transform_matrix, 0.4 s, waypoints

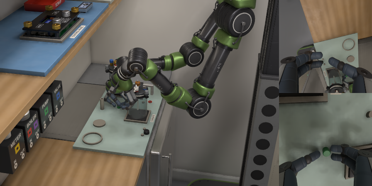R 599 39 21, -15 0 -99, -99 0 15, 23, tips 0 -20 129, 12 19 130, -12 19 130. L 487 400 246, 1 0 -100, 95 -33 1, 13, tips 0 16 129, 12 -15 131, -12 -15 130. Base. Camera 124 1795 1117, 18 -85 -49, -98 -21 0
right matrix: -0.001 -0.988 -0.153 0.599 -1.000 0.001 -0.005 0.039 0.005 0.153 -0.988 0.021; gripper: 0.023; thumb: 0.000 -0.020 0.129; index: 0.012 0.019 0.130; middle: -0.012 0.019 0.130
left matrix: 0.327 0.945 0.005 0.487 0.945 -0.327 -0.003 0.400 -0.001 0.006 -1.000 0.246; gripper: 0.013; thumb: 0.000 0.016 0.129; index: 0.012 -0.015 0.131; middle: -0.012 -0.015 0.130
base: 0.000 0.000 0.000

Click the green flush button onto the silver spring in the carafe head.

right matrix: -0.001 -0.988 -0.151 0.599 -1.000 0.001 -0.004 0.040 0.004 0.151 -0.988 0.019; gripper: 0.017; thumb: 0.000 -0.015 0.129; index: 0.012 0.014 0.130; middle: -0.012 0.014 0.130
left gripper: 0.014; thumb: 0.000 0.015 0.129; index: 0.012 -0.015 0.130; middle: -0.012 -0.014 0.130
